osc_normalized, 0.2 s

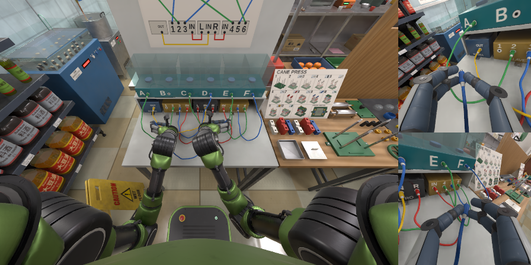R 524 -123 994, 65 -68 -34, -56 -73 39, 8, tips 0 -9 146, 12 20 147, -12 11 145. L 544 218 953, 70 63 -34, 51 -77 -39, 6, tips 0 6 145, 12 -19 147, -12 -15 147. Base. Head 0 55. Camera 105 0 1503, 57 0 -82, 0 -100 0

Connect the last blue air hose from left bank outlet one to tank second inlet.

[0.098, 0.271, 0.090, -0.002, 0.001, 0.183, 1.00, 0.000, 0.000, 0.000, 0.000, 0.000, 0.000, 0.000, 0.000, 0.000, 0.141, -0.005, -0.017, -0.008, 0.002, -0.215, 1.00, 0.000, 0.000, 0.000, 0.000, 0.000, 0.000, 0.000, 0.000, 0.000, 0.000, 0.000, 0.000, 0.000, 0.000]
